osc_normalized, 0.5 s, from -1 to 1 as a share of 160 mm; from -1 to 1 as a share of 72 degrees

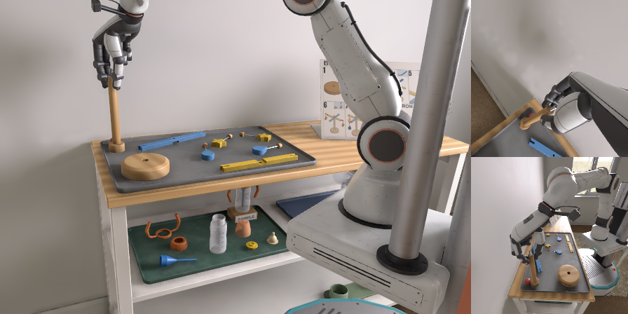R 797 243 214, 0 0 -100, 100 -2 0, 16, tips 21 45 177, 34 83 179, 9 82 178, -14 57 94, -30 56 84. Camera -208 819 431, 62 -69 -36, -73 -68 4

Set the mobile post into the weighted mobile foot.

[-0.002, -0.002, 0.086, 0.000, 0.000, 0.000, 1.00, 0.009, 0.049, -0.013, -0.007, -0.029, -0.009, 0.000, -0.023, -0.008, 0.001, -0.002, -0.041, 0.003, 0.007, -0.039]
